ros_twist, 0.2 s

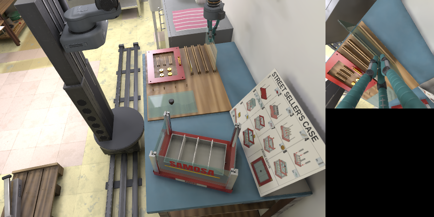R 738 32 153, 1 0 -100, 100 0 1, 9. Base. Camera 439 -1034 875, -3 63 -77, 99 -8 -10

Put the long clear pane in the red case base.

twist: {linear: {x: -0.027, y: -0.029, z: 0.103}, angular: {x: 0.02, y: 0.00, z: 0.20}}
gripper: {position: 0.000}
cmd_vel: {linear: {x: 0.000, y: 0.000}, angular: {z: 0.00}}
